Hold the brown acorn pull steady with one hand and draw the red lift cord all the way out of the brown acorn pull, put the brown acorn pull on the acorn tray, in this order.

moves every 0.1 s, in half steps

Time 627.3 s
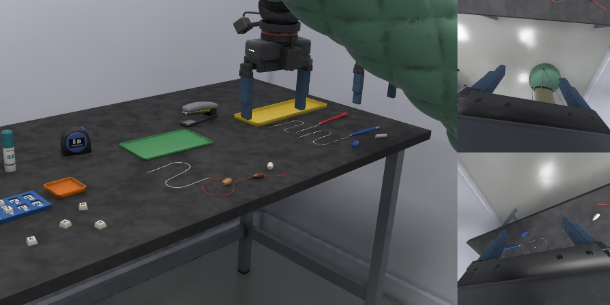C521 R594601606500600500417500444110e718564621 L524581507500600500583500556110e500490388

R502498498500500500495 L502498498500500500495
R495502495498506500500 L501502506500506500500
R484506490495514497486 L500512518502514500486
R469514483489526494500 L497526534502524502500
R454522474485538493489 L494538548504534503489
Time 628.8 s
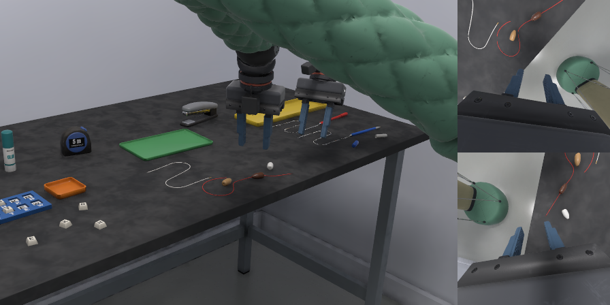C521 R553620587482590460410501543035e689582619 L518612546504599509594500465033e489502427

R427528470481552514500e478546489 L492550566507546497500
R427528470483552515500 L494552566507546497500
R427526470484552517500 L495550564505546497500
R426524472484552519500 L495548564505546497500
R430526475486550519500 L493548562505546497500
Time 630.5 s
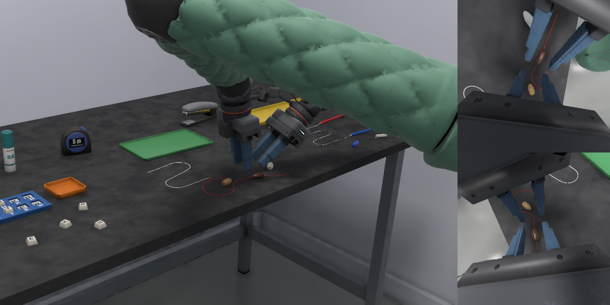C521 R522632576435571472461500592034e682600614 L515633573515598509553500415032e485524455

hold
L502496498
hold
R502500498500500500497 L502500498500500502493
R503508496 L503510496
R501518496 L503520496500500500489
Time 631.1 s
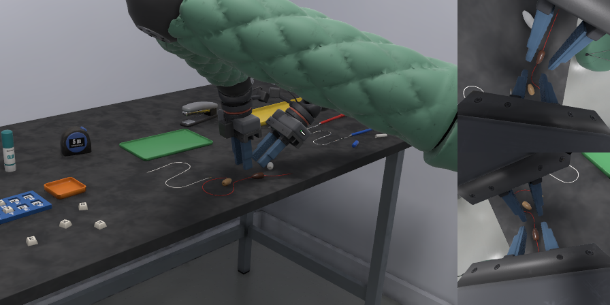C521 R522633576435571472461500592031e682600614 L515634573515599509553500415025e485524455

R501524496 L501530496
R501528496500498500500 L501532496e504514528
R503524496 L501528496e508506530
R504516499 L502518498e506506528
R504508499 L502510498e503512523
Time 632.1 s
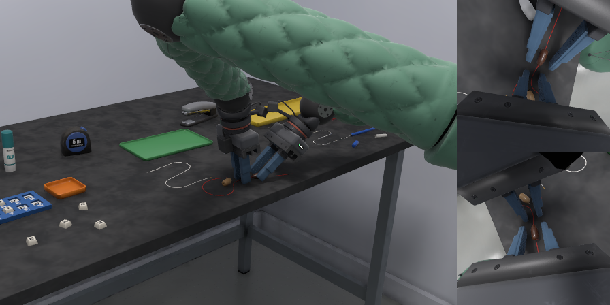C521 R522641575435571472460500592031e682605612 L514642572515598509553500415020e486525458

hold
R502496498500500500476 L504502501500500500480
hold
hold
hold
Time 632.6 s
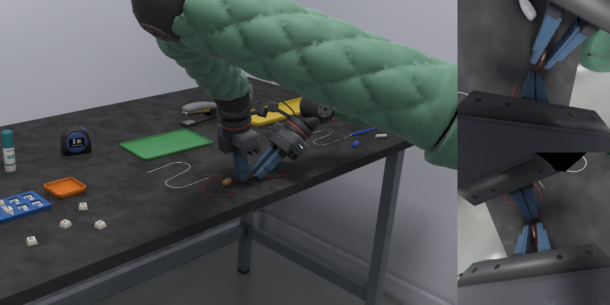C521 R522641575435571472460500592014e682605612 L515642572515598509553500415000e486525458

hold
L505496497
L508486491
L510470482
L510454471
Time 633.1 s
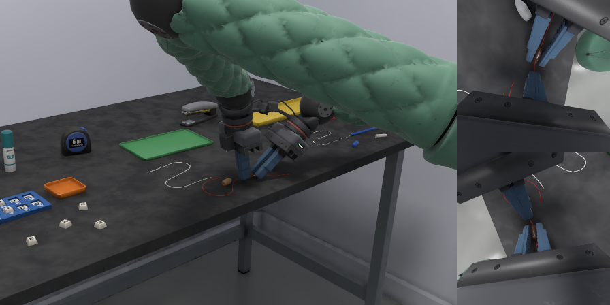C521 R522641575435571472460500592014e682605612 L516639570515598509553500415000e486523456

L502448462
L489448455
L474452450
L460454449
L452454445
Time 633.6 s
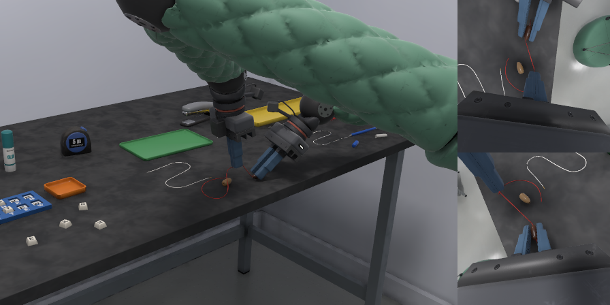C521 R522641575435571472460500592014e682605612 L509627558515598510553500415000e483518440

L450454445
L455458450
L464468460
L477478473
hold
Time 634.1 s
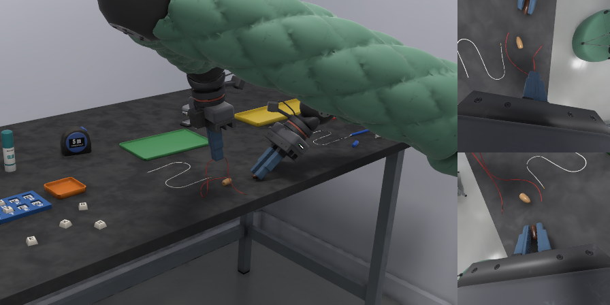C521 R522641575435571472460500592014e682605612 L500619547515598510553500415000e482518424

hold
hold
hold
L502496498
hold
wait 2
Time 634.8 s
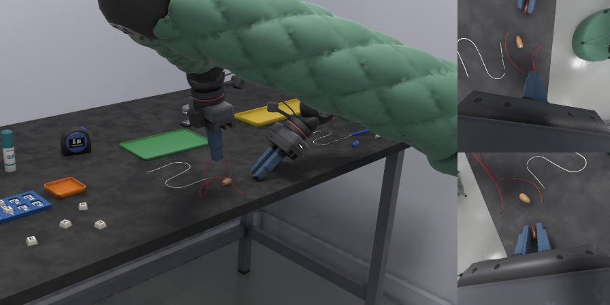C521 R522641575435571472460500592014e682605612 L499619547515598509553500415000e482518424

R499478504 L488510491e501500515
R492458511 L468528479e502496511
R471442529500504500500 L446548466e494514499
R449444547500506500500 L431562457
R431464563500510500500 L426568454e489532496
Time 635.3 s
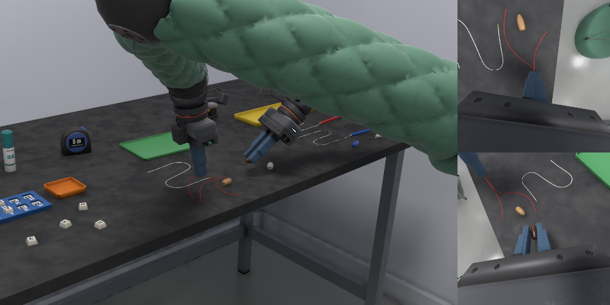C521 R517632579435571473462500592014e677600613 L491627543515598509553500415000e481520421

R424482572502512500500e426488482 L428566454e493520505
R422494580502514500500e421492477 L444550466e494518507
R421496582502514502500e416494472 L459534473500500502524
R420496579500514502500e411496467 L481514486
R420496577502514500500e406496460
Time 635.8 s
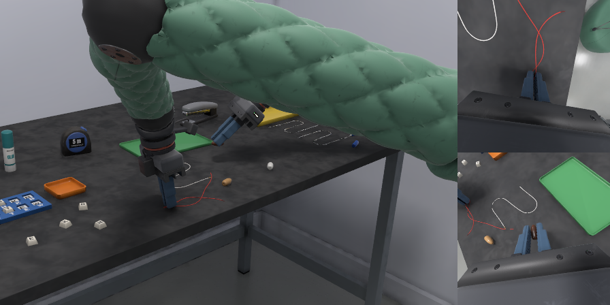C521 R495629601432571480472501596014e659596608 L476641534515598509552500415015e480523418

R418498581502514500500e398496452 L502498498
R420500579502514500500e393488447 L502492498
R422504580502514502500e388488440 L498472498
R425510574502514502500 L495446497
R446528554502510500500 L493420494
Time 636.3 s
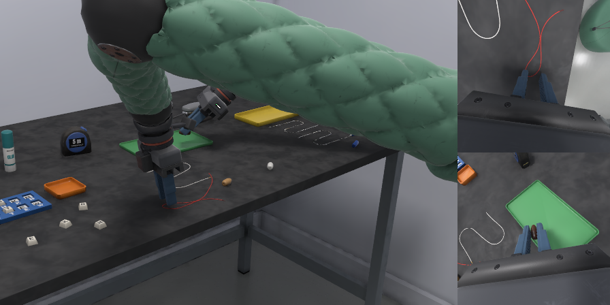C521 R473631621431571487483501598014e635592596 L474637533515598509553500415024e480522416

R469544532502506500500 L491408494
R488542516 L491412494
R498528508 L493430494
R502510502 L496460497
R502502498 L500484498
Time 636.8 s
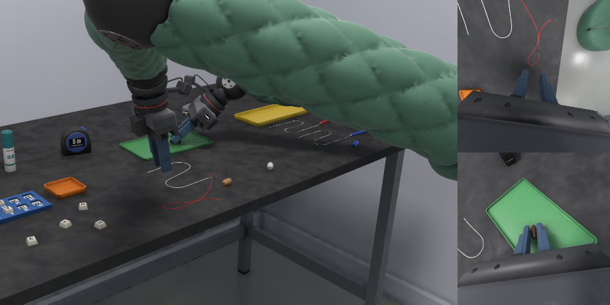C521 R468640626430571490485500599014e627595590 L472619532515598509553500415024e482517409

hold
hold
R504498499500500500520
hold
hold
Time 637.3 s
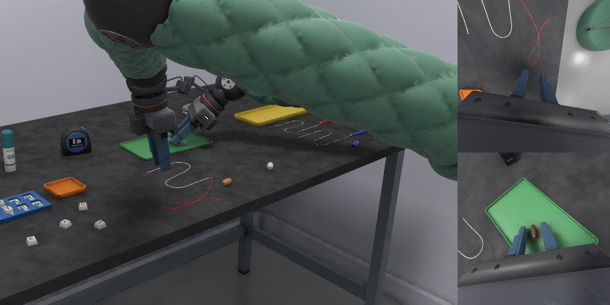C521 R468640626430571490485500599034e627595589 L472619532515598509553500415024e482517409

hold
R504490499
R511478498
R518462500
R530444504
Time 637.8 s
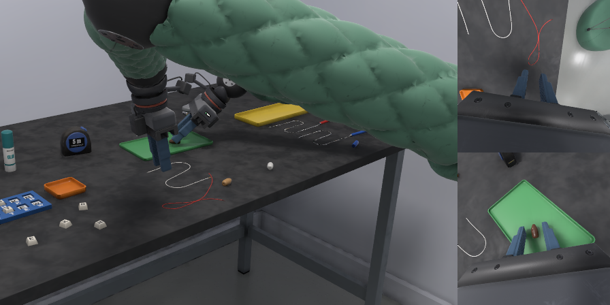C521 R469637626430571490485500599034e629594591 L472619532515598509553500415024e482517409

R536428505e517474518
R538420506e520466521
R536420504
R532434503
R524448501
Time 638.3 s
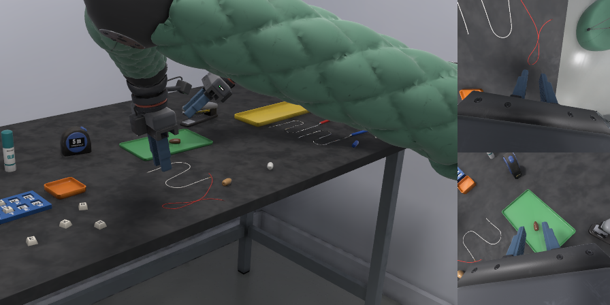C521 R478619627430571490485500599034e639587600 L472619532515598509553500415024e482517409

R516472501
hold
L502496498
R502494498
hold
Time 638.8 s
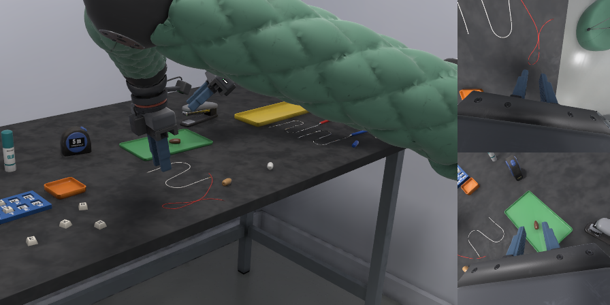C521 R479616627430571490485500599034e641585601 L472619532515598509553500415024e482517409

hold
R505494497
hold
hold
hold
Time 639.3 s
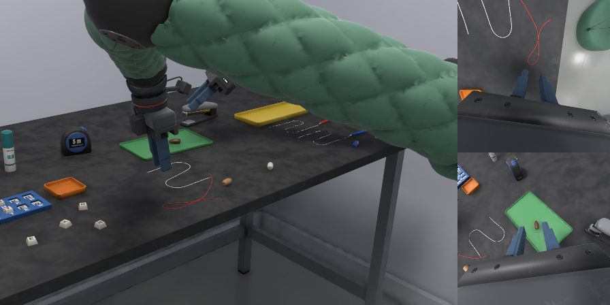C521 R479616627430571490485500599034e641585601 L472619532515598509553500415024e482517409

hold
hold
hold
hold
hold
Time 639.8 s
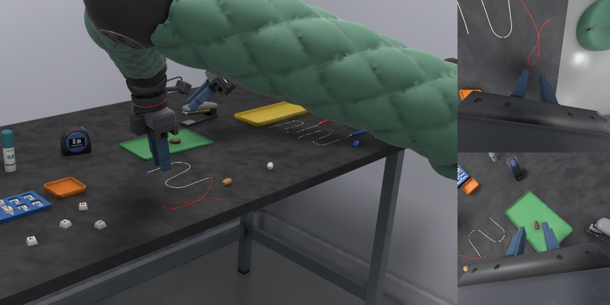C521 R479616627430571490485500599034e641585601 L472619532515598509553500415024e482517409

done
